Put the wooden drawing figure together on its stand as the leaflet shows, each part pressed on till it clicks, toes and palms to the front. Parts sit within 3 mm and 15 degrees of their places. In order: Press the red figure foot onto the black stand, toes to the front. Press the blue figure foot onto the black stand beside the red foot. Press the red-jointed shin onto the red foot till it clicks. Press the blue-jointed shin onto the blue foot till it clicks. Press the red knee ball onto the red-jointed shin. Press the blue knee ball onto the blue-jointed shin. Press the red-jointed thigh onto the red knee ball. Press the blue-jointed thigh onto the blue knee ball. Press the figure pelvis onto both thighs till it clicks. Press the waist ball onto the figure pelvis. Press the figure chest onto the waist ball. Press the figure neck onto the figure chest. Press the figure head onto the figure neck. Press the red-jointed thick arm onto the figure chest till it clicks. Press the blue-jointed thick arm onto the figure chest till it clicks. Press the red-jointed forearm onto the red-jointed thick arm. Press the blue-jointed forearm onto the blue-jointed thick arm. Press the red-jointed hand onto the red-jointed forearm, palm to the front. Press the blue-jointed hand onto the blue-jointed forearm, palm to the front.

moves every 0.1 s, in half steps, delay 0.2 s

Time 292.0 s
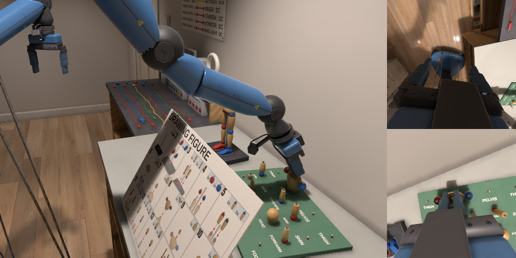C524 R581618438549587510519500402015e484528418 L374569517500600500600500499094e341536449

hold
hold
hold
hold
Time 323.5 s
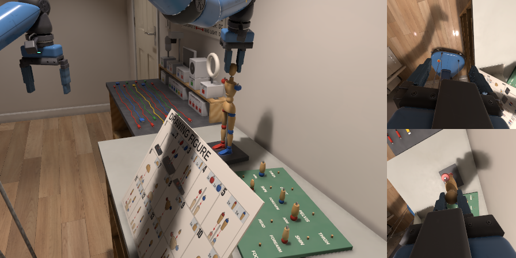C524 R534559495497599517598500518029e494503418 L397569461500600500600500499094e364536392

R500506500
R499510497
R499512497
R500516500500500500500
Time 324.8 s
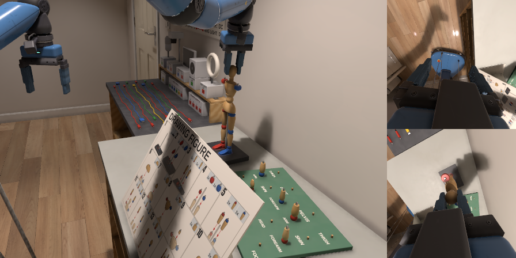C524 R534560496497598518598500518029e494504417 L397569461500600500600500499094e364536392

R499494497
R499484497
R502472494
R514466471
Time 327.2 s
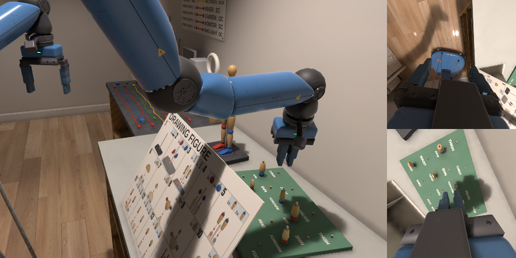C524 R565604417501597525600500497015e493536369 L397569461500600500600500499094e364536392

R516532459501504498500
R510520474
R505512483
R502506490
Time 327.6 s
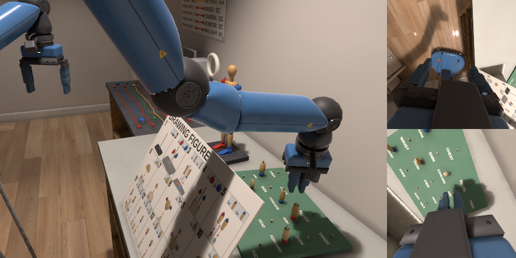C524 R569613406501597526600500494015e495535366 L397569460500600500600500499094e364536392

R500504494
hold
hold
hold
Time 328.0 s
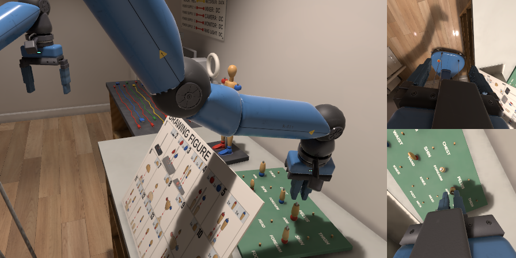C524 R570615404502597526600500494015e496535366 L397569461500600500600500499094e364536392

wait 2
R502512501
R502524501
R502524501
R500520500
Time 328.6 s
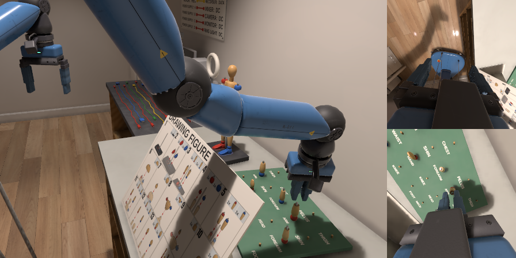C524 R570617404502597526600500494015e497534366 L397569461500600500600500499094e364536392

R501514498
R501508498
hold
hold
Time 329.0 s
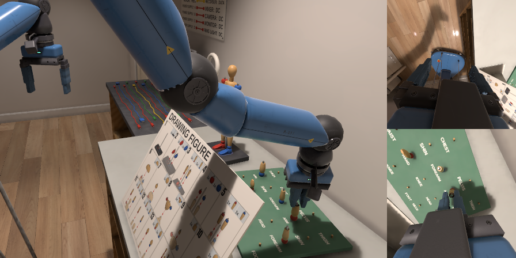C524 R570621404502597526600500494015e499533367 L397569461500600500600500499094e364536392

R500500500500502500486
hold
hold
hold
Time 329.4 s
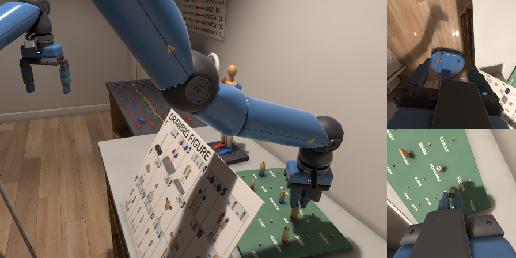C524 R570621404502597526600500493015e499533367 L397569461500600500600500499094e364536392

hold
hold
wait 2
R498484499
R497464501
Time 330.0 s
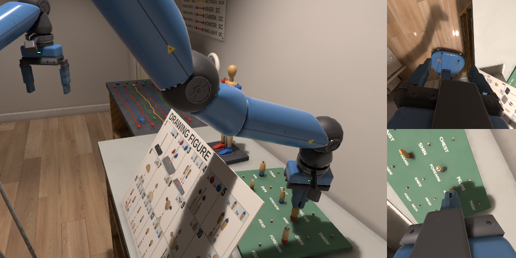C524 R570621404502597526600500493005e499533367 L397569461500600500600500499094e364536392

R494442510500502500500
R486426518499504502500
R474422537499510502500
R465426555500516500500
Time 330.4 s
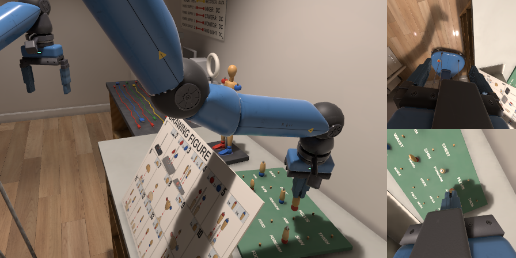C524 R569609406502597526600500491005e493536366 L397569460500600500600500499094e364536392

R456436567500518500500
R452440573502518501500
R452442573502520501500
R452444573501520503500
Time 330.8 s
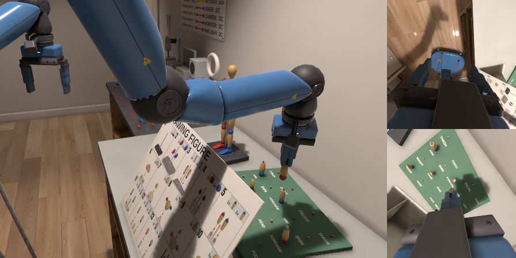C524 R560594420506597525598499478005e485539368 L397569461500600500600500499094e364536392

R452444573499520502500
R454442572500520500500
R454442572502520501500
R452442573502520501500
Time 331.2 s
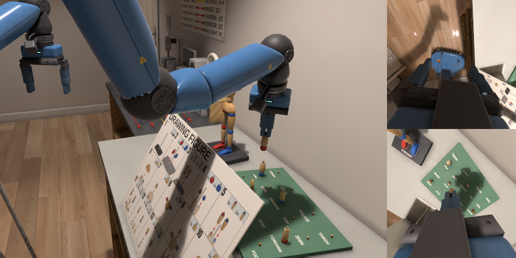C524 R549582436510597524593500463005e481539374 L397569461500600500600500499094e364536392

R452444573500520500500
R452442571500520500500
R452442571500520500500
R452442571502520501500
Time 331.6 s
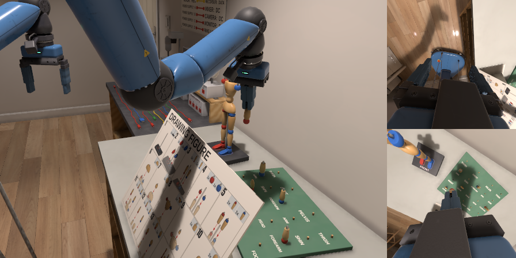C524 R538569452513597522586500449005e480537382 L397569461500600500600500499094e364536392

R452444571502520501500
R452444571500520500500
R452442571499520502500
R454444572499520502500
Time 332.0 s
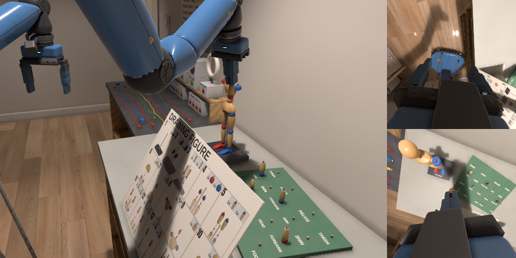C524 R528556468517596520577500436005e479532394 L397569461500600500600500499094e364536392

R468454582500518500500
R485468591502516501500
R511488591502512501500
R533504586501508498500
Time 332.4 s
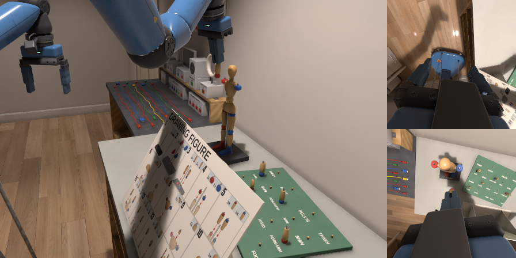C524 R520546486519597517567500426005e479521410 L397569461500600500600500499094e364536392

R537514569
R533514547
R525512529502500501500
R518508516
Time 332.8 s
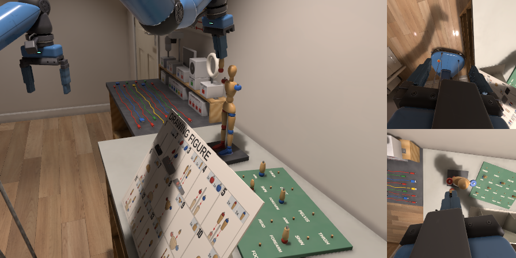C524 R527548502520597516564499423005e483507421 L397569461500600500600500499094e364536392

R512504509
R507502505
hold
R502502501
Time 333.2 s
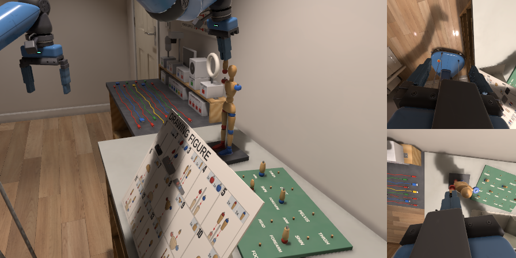C524 R530550505520597516564500423005e485502423 L397569460500600500600500499094e364536392

hold
hold
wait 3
R499498497
hold
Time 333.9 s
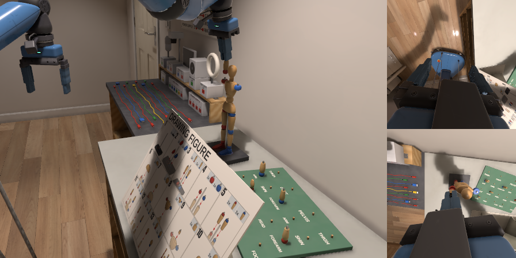C524 R530550505520597517564500423005e485502423 L397569461500600500600500499094e364536392

hold
hold
R500500500
R500506500
R500510500
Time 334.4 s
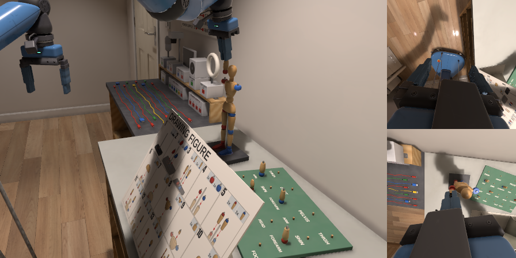C524 R530550505520597516564500423005e485502423 L397569461500600500600500499094e364536392

R498510499
R498508499
R500508500
R501508498
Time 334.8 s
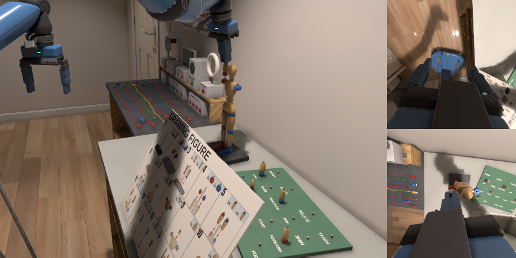C524 R530552505520597516564500423005e485503423 L397569461500600500600500499094e364536392

R501508498
R500510500
R500508500
R500506500
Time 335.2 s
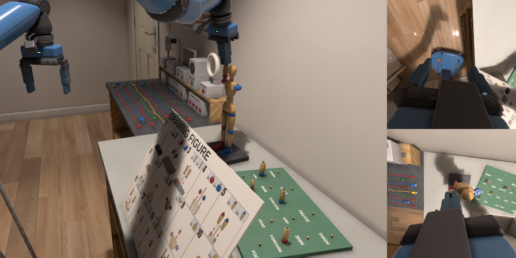C524 R530554505520597516564500423005e485503423 L397569461500600500600500499094e364536392

R499508497
R499512497
R501514498
R501518498
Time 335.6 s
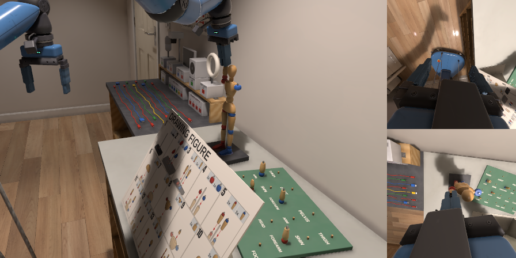C524 R530555505520596517564501423005e485503422 L397569460500600500600500499094e364536392

hold
hold
R501508496
R501500496497500501510
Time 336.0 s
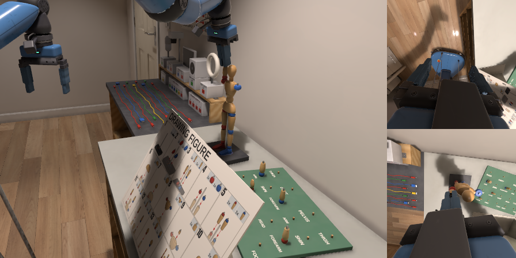C524 R530555505520596518564501423005e485503422 L397569460500600500600500499094e364536392

R501498498
hold
hold
hold
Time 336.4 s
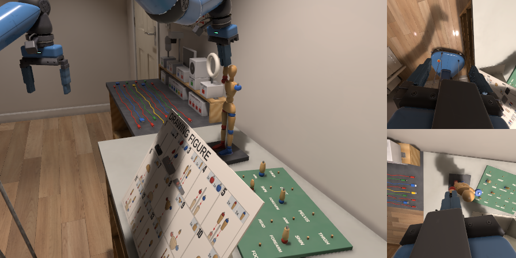C524 R530555505520597517564500423007e485503422 L397569461500600500600500499094e364536392

hold
R500496500
R500484500
R505470493
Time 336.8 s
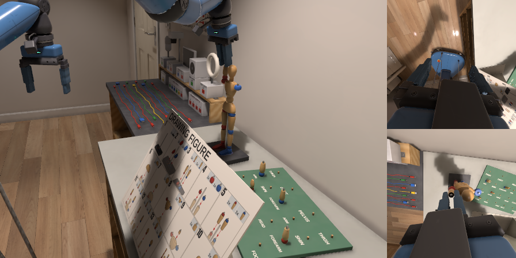C524 R530555505520597517564500423015e485503422 L397569460500600500600500499094e364536392

R519468469503500499500
R534472442504500495500
R546484422505500493500
R552498411505498493500
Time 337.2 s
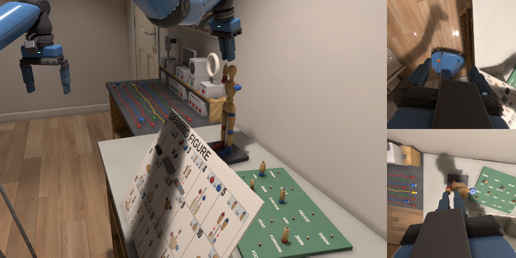C524 R534548498522596518564500423015e486509418 L397569461500600500600500499094e364536392

R552522413505498493500
R545546423505500493500
R537570439504500495500
R529586453
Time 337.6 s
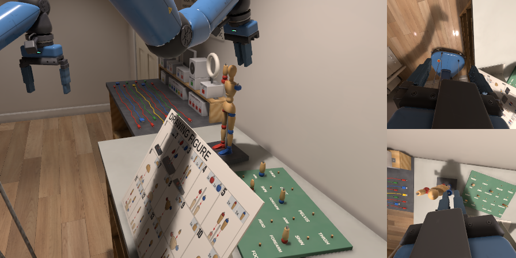C524 R545553480526594523565500424015e487522404 L397569460500600500600500499094e364536392

R524594460501500496500
R521596463502500494500
R520596465503500497500
R520594465503498497500
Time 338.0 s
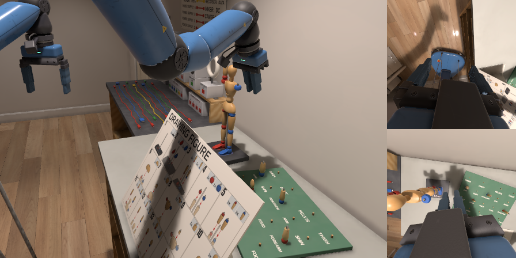C524 R551573471529593524565500424015e485530394 L397569461500600500600500499094e364536392

R521594463
R520596465501500496500
R518592466503500497500
R517586468503500497500
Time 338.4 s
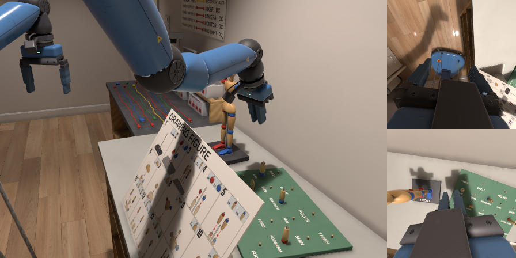C524 R555594463530592526566500425015e485533388 L397569460500600500600500499094e364536392

R515570474
R511552478501500498500
R508532486
R505520493
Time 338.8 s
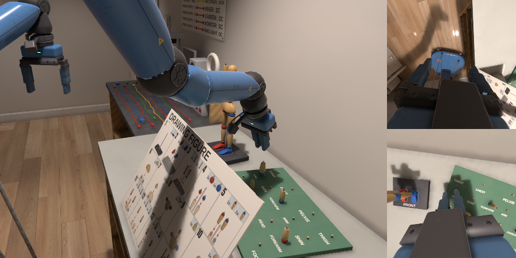C524 R559611457532591528566500425015e487533387 L397569461500600500600500499094e364536392

R501512496
R501508496
R501504498501500498500
hold
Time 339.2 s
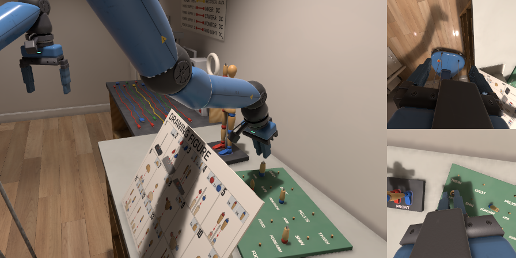C524 R560614456532591528566500425015e488532387 L397569461500600500600500499094e364536392

hold
hold
hold
R501512498499500502500
R499524497
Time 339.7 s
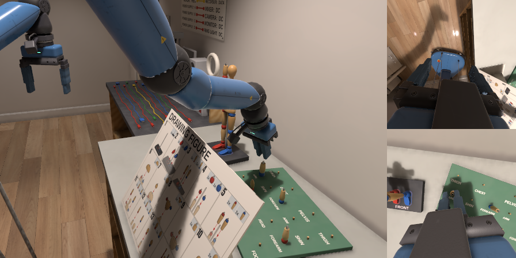C524 R560614456532590528566500425015e488532387 L397569461500600500600500499094e364536392

R501524498
R500520500502498501500
R500514500
R500508500500500500500
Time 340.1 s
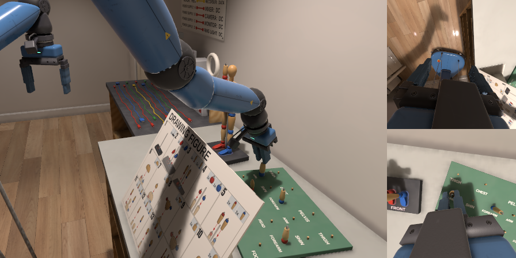C524 R560619456531591528566501425015e490530389 L397569461500600500600500499094e364536392

hold
R498500499
hold
R500500500500500500485
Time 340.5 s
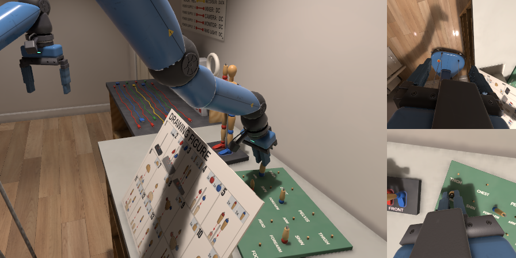C524 R560621456531591528566501425015e491529390 L397569461500600500600500499094e364536392

R500500500
hold
hold
hold
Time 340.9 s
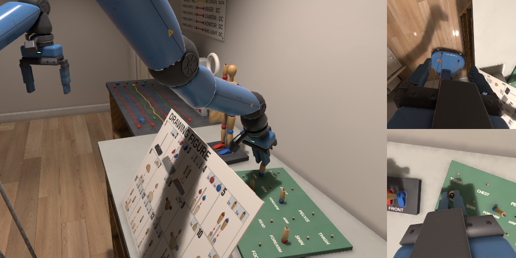C524 R560621456531591528566500425015e491529390 L397569461500600500600500499094e364536392

hold
hold
hold
R500484500
R500466500
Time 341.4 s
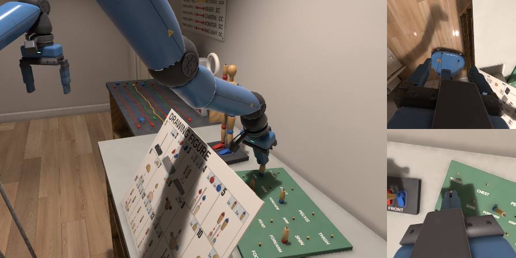C524 R560621456531591528566500425004e491529390 L397569461500600500600500499094e364536392

R499444502
R497424503500498500500
R495408507500496500500
R494402510500494500500
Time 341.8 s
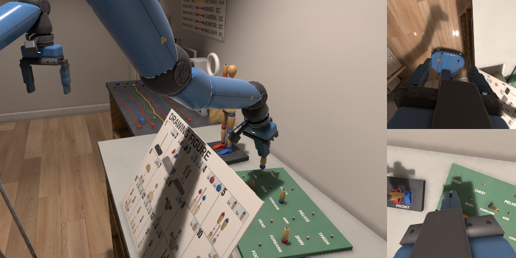C524 R559609456531591528567501425004e486533385 L397569461500600500600500499094e364536392

R488402519500492500500
R483402526500488500500
R477406536500484500500
R472412545500480500500
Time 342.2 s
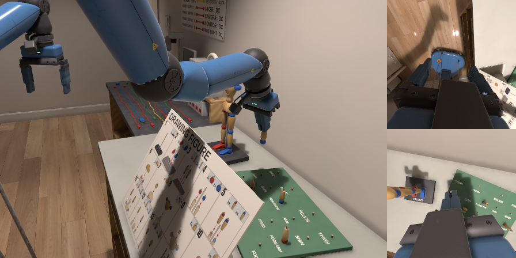C524 R557587460529591531571500430004e484535384 L397569461500600500600500499094e364536392

R467416549499476502500
R464416552499476502500
R464416552500476500500
R465420551500476500500
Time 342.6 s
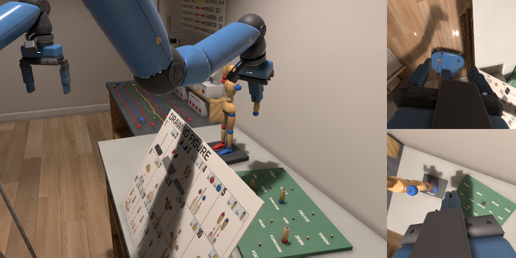C524 R549568470523591535582501443004e485532390 L397569461500600500600500499094e364536392

R466424547500476500500
R470432544500478500500
R474452537500482500500
R480472529500486500500
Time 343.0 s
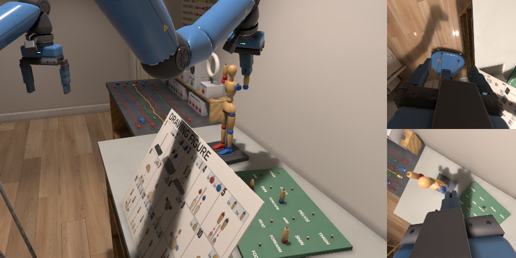C524 R542551481517591538591500459004e487526398 L397569461500600500600500499094e364536392

R487492516500492500500
R494504510502496501500
R496510505
R500508500
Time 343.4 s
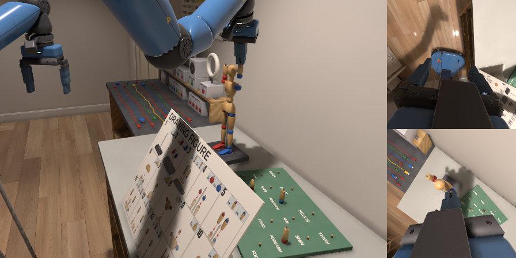C524 R539549486514591540594500465004e488524401 L397569461500600500600500499094e364536392

hold
hold
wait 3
R498502499
R498506499498500499500
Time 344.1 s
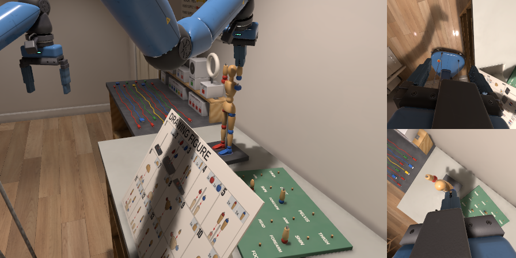C524 R539550486514591540594501465004e487524401 L397569461500600500600500499094e364536392

R499510502
R499510502
R500508500
R501508498
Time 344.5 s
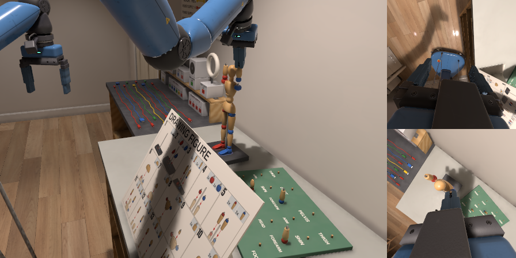C524 R539552486514591539594500465004e487524401 L397569461500600500600500499094e364536392

R501510498
R500510500
R500508500
R498506499
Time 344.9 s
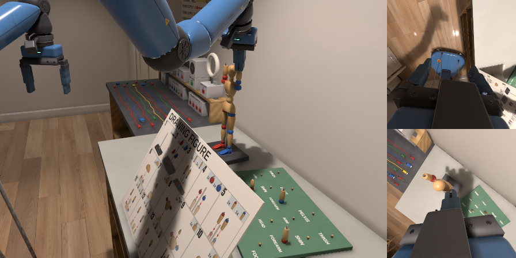C524 R539554486514591539594500465004e487525400 L397569461500600500600500499094e364536392

R498508499
R500510500
R500514500
R500516500
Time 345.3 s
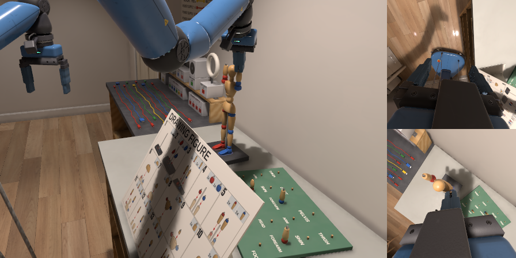C524 R539554486515591540594500465004e486525400 L397569460500600500600500499094e364536392

R500518500
R501502503500500500500
R499502502497500501500
hold
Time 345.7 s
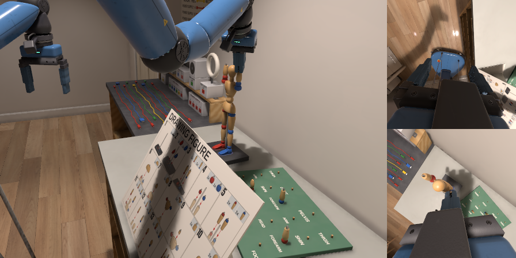C524 R539555486515590540594500465004e486525400 L397569460500600500600500499094e364536392

hold
hold
hold
R498500499499498502500
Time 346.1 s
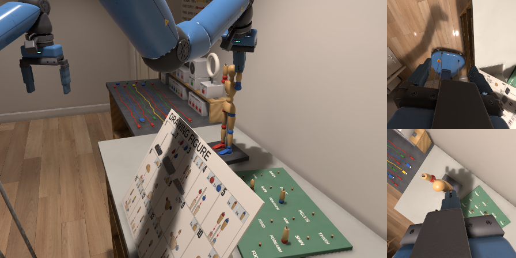C524 R539554486515591540594500465004e486525400 L397569460500600500600500499094e364536392

R498498499499498502510
hold
hold
hold
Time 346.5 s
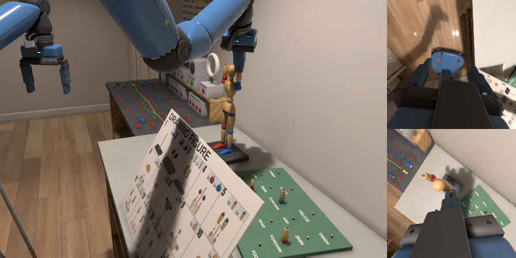C524 R539554486514591539594500466006e487525400 L397569461500600500600500499094e364536392

R500494500
R501482498
R501472492500498500500
R505490470499490502500
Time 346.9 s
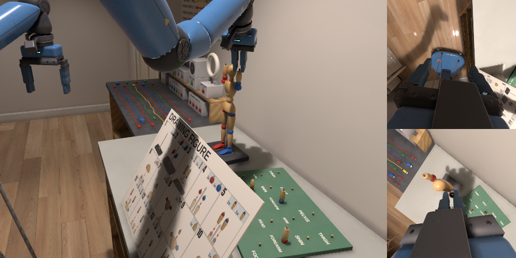C524 R539553486514591539594500466014e487525401 L397569461500600500600500499094e364536392

R511516446497480501500
R514540426496472500500
R514554415496468500500
R514560411495466502500
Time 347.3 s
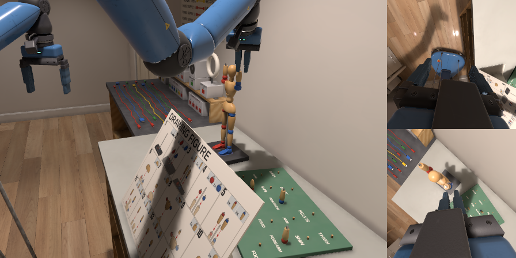C524 R541555475508592539598500479014e488528394 L397569461500600500600500499094e364536392

R516560412496466500500
R516558412496466500500
R516558412496466500500
R516560412496466500500
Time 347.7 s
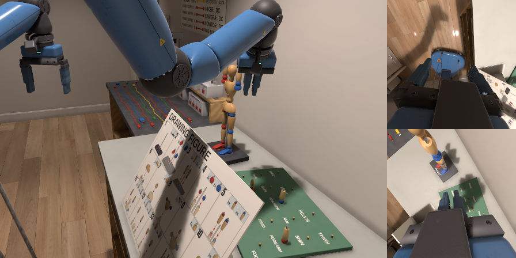C524 R544568455497593537600501505014e488534383 L397569460500600500600500499094e364536392

R516560410496466499500
R516560410494468498500
R516558410494468498500
R516558410494466498500
